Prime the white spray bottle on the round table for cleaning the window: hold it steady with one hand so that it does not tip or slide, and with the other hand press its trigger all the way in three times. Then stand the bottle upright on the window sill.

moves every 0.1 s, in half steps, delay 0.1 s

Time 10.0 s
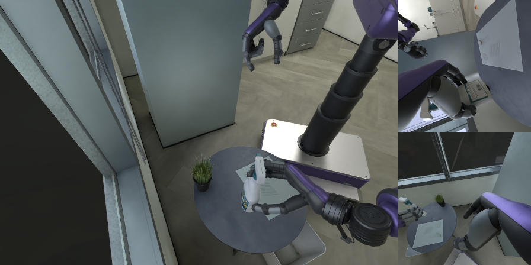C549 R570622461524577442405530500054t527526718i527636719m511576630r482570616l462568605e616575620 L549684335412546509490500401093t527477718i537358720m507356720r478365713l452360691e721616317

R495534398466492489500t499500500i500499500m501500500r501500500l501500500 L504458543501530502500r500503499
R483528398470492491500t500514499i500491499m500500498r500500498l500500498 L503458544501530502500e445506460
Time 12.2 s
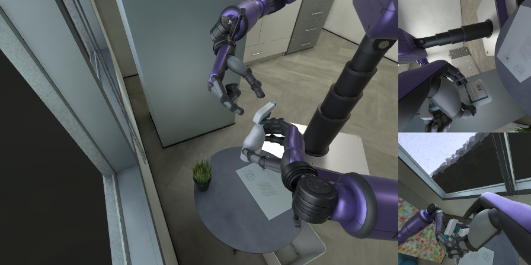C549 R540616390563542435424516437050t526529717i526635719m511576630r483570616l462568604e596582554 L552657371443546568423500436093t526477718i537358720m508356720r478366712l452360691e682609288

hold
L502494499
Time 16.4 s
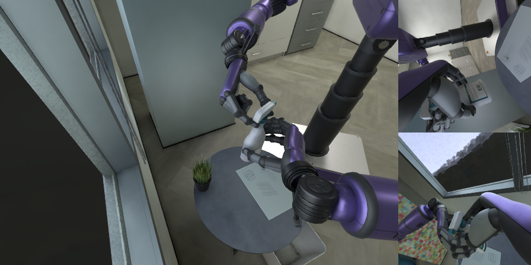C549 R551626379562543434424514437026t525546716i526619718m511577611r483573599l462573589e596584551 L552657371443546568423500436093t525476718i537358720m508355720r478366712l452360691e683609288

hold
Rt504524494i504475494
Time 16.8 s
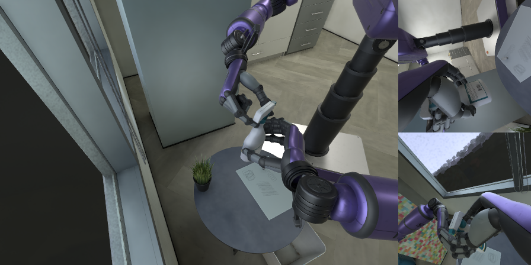C549 R551626379562543434424513437027t525546717i526619719m511579610r483575598l462573589e596584551 L552657371443546568423500436093t525476718i537358720m508355720r478366712l452360691e683609288

R508496504t500498500i500502500 Lt501466495
R508496504t500499500i500501500
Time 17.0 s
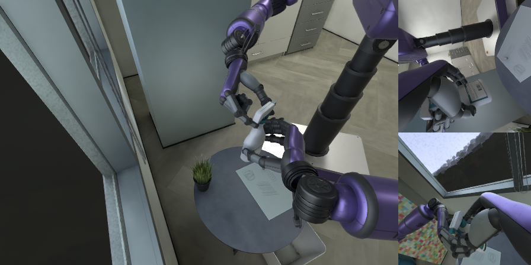C549 R551625379562543434424514437034t525541717i525624719m511578610r483574598l461573589e596584551 L552657371443546568424500436093t526477718i537358720m508355720r478366712l452360691e683609288

Rt500500499i500499499
Rt501495500i501503500m500498509r499500506l501497506
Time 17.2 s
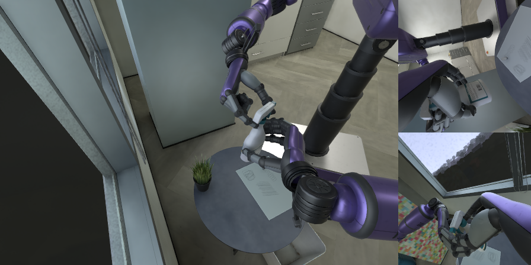C549 R551625380562543434424514437036t525540717i525626719m511578610r483574598l461573589e596583552 L552657371443546568423500436093t526477718i537358720m508355720r478366712l452360691e682610288

Rt501493500i501505500m500497512r500498507
Rt502494501i502505500m500498513r500497512l501497510
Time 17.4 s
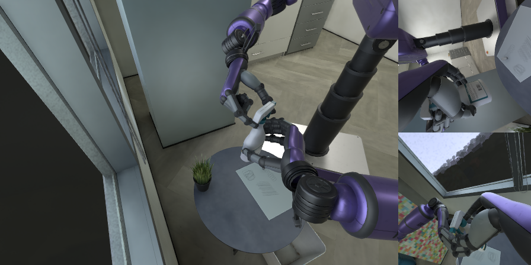C549 R551625380562543435424514437039t525537717i526628719m511576615r483573602l462571592e596583552 L552657371443546568423500436093t527477718i537358720m508355720r478366712l452360691e682610288

Rt501506501i501497500m499501512r500497512l501498511
R502498499t500515500i500489500
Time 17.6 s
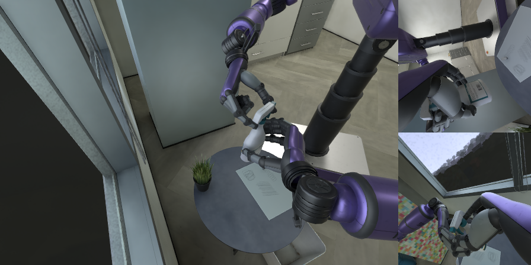C549 R551625380562543435424514437044t526533717i527631719m511575624r483571609l462569598e596583552 L552657371443546568423500436093t527477718i537358720m508356720r478366712l452360691e682609288

R501498497t500517500
R501498497t500508499i500496500m500500501l501500500
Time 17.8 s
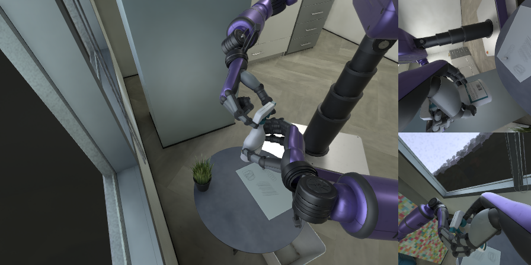C549 R551625380562543435424514437035t526541718i526627720m511576629r483570615l462568604e596583552 L552657371443546568423500436093t528477718i537358720m508356720r478366712l452360691e682610288

R501498497t501520495i502483496m500500496r500501496l501501496 Lr500499500
R501498497t503532491i504469492m500499494r500500495
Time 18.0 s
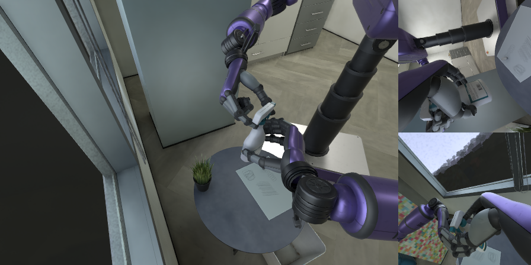C549 R551625379562543435424514436033t526542718i526627720m511576629r483570615l463568604e596583551 L552657371443546568423500436093t528477718i537358720m508356720r478366712l452360691e682610288

R501498497t503535490i504466491r500500495l501501495
Rt504532491i504467491m500500494r500500495l501501496 Lr500501500
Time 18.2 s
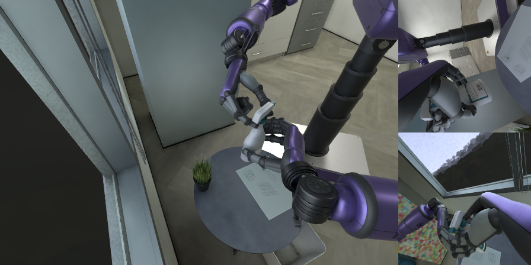C549 R551626379562543435424514437024t526549717i527622718m511576625r483570611l463569601e596583551 L552657371443546568423500436093t528477718i537358720m508356720r478366712l452360691e682610288

Rt504532491m500500494r500501495l501501496
Rm500500495r500501495l501501496
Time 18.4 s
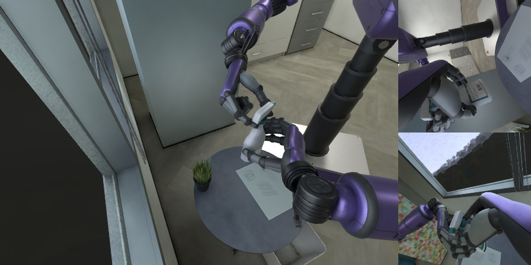C549 R551626379562543434424514437024t525549717i527622718m511576621r483570608l463570598e596584551 L552657371443546568424500435093t528477718i537358720m508356720r478366712l452360691e683610288

Rm500500495r500501495l500501496 Lt498465495r500499500
Rm500500495r499501495l500501496
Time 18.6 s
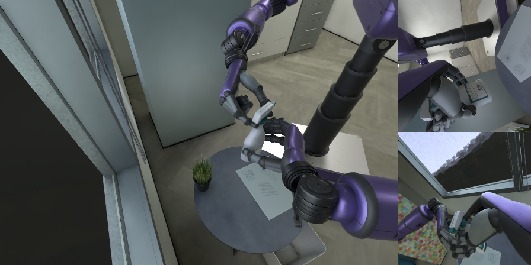C549 R551626379562543434424514437023t525549717i527622718m511575618r483571605l463571595e596584551 L552657371443546568424500436093t528477718i537358720m508356720r478366712l452360691e683610288

Rm501500495r499501495l500501496
Rm500501496r499502496l500501496 Lr500501500
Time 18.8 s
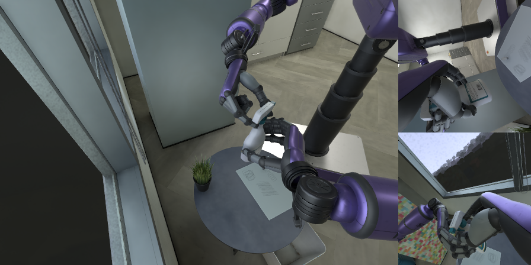C549 R551626379562543434424514437023t525549717i527622718m511576614r483571602l462571592e596584551 L552657371443546568423500436093t528477718i537358720m508356720r478365712l452360691e683610288

hold
Rm500502498r500503498l500501498
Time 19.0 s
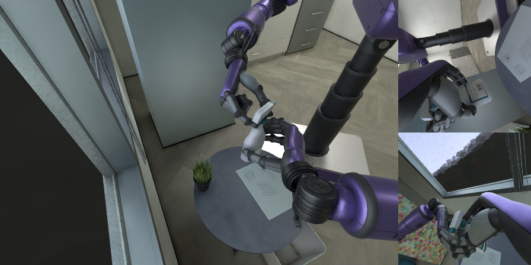C549 R551626379562543434424514437024t525549717i527622718m511576612r482572599l462572590e596584551 L552657371443546568423500436093t528477718i537358720m508356720r478366712l452360691e683610288

Rm500503498
Lt497466495r500499500
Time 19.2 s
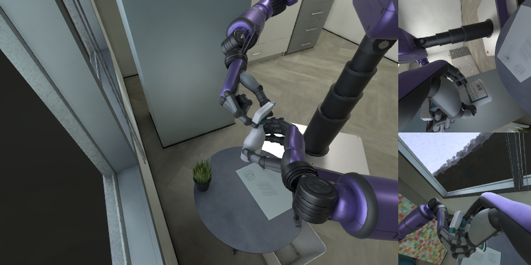C549 R551626379562543434424514437024t525549717i527622718m511577611r483574598l461573589e596584551 L552657371443546568423500436093t528477718i537358720m508356720r478366712l452360691e683610288

Rt503524493i503475494m500501499
R504496502t501508498i501492498m500499501
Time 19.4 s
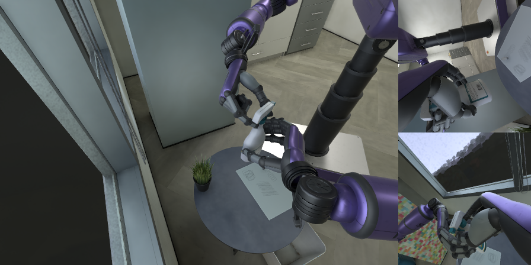C549 R551626379562543434424514437025t525549717i527622718m511579610r483574598l461573589e596584551 L552657371443546568423500436093t527477718i537358720m508356720r478366712l452360691e683610288

R505496504t500499500i500501500m500498501r500499500 Lr500501500
R508496504t500498500i500502500
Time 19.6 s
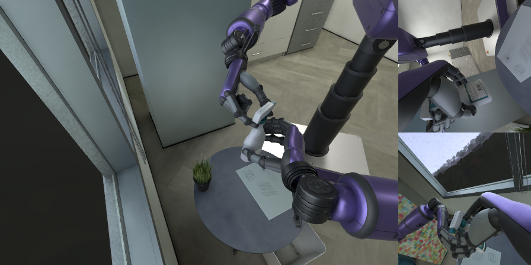C549 R551625379562543434424514437027t525548717i526623718m511578610r483574598l461573589e596584551 L552657371443546568424500436093t527477718i537358720m508356720r478365712l452360691e683610288

R507496503t500499500i500501500
R506498501t500501499i500500499 Lr500499500
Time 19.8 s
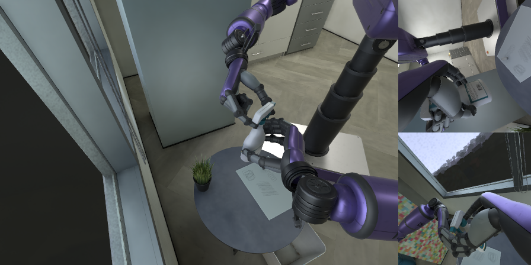C549 R551625380562543434424514437035t525542718i526628719m511577611r483573598l461573589e596583552 L552657371443546568423500436093t527477718i537359720m508356720r478366712l452360691e682610288

Rt501492500i501505500m500499509r500498507l501497506
Rt501490500i500506501m500498512r500498506l501498505
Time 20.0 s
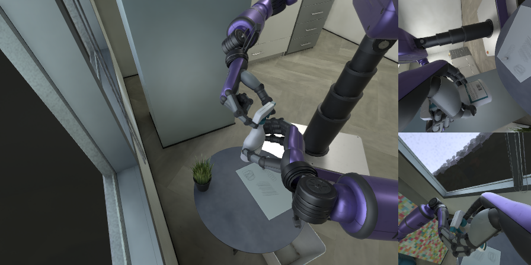C549 R552625380562543435424514437036t525541717i526629718m511577611r483573598l461573589e596583552 L552657371443546568423500436093t527477718i537359720m508356720r478366712l452360691e682610288

Rt501491500i500506501m500498513r500498512l501497510 Lr500501500
Rt501507500i500497500m500500512r499499512l501498511
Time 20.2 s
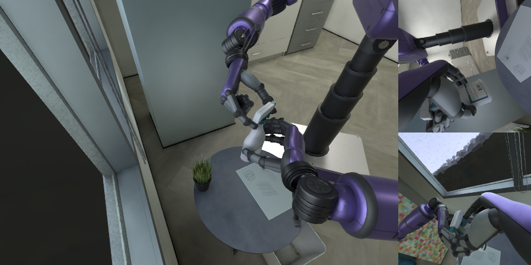C549 R552625380562543435424514437045t526534717i526634719m511575621r483571604l462571594e596583552 L552657371443546568423500436093t527477718i537358720m508356720r478365712l452360691e682610288

R502496499t500516500i500488500
R501498497t500516500
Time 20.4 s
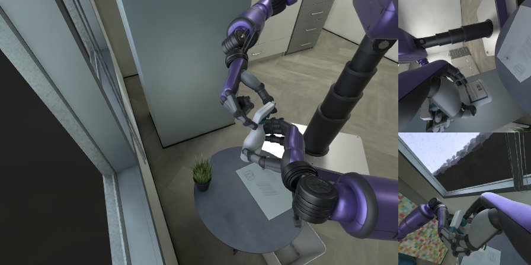C549 R552625380562543435424514437040t527537718i526632719m511575628r483570613l462568602e596583552 L552657371443546568423500436093t527477718i537359720m508356720r478366712l452360691e682610288

R501498497t500501500i500488500r500500501
R501498497t501513497i501489498m500501498r500500498l501500498 Lm500515496r500499500
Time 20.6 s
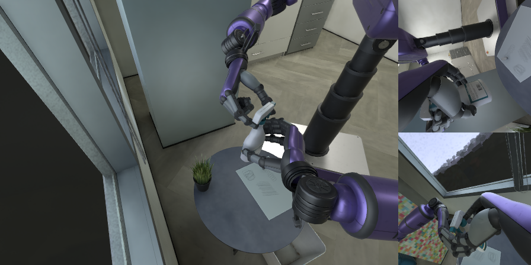C549 R551625379562543435424514437034t526542718i526628720m511576630r482571615l462568604e596583552 L552657371443546568423500436093t527477718i537359720m508356720r478366712l452360691e682610288

R499498498t502527493i503477494m500499494r500500495l501501495
R501498497t503541489i504468491m500499494r500500495
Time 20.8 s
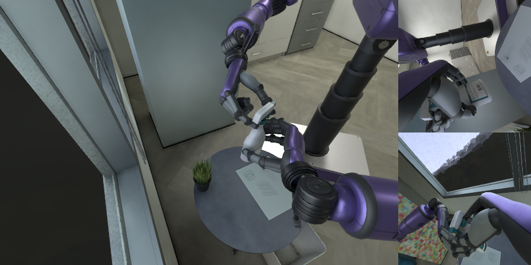C549 R551625379562543435424514436033t526541718i526625720m511576629r482570614l463568603e596583551 L552657371443545568423500436093t527477718i537358720m507356720r478366712l452360691e682610288

Rt503535490m500500494r500500495l501501496 Lr500501500
Rt504533491i504468492m500500494r500501495l501501496
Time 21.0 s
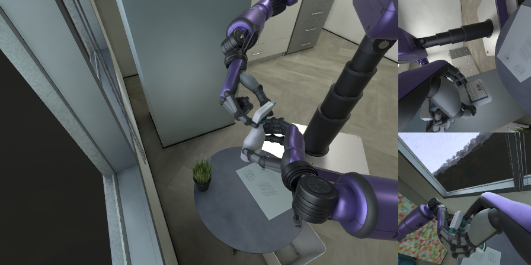C549 R551626379562543435424514436024t526549717i527622718m511575624r482570611l463569599e596584551 L552657371443546568424500436093t527477718i537358720m507356720r478365712l452360691e682610288

Rm500500494r500501495l501501496
Rm500500495r500501495l501501496
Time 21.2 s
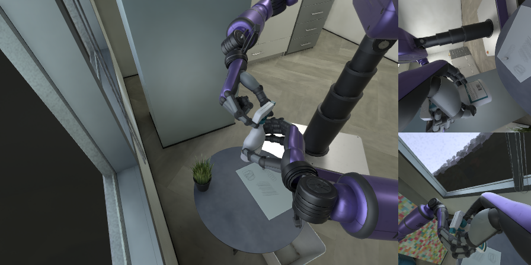C549 R551626379562543435424514437024t526549717i526622719m511575620r483571607l463570597e596584551 L552657371443546568424500436093t527477718i537358720m507356720r478366712l452360691e682610288

Ri504468491m500500495r500501495l500501496
Rm500500495r500501495l500501496
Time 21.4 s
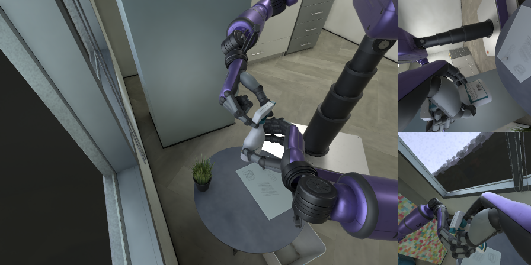C549 R551626379562543434424514437024t526549717i527622719m511575617r483571605l463571594e596584551 L552657371443546568424500436093t527477718i537358720m507356720r478366712l452360691e682610288

Rm500501495r500501495l500501496
hold
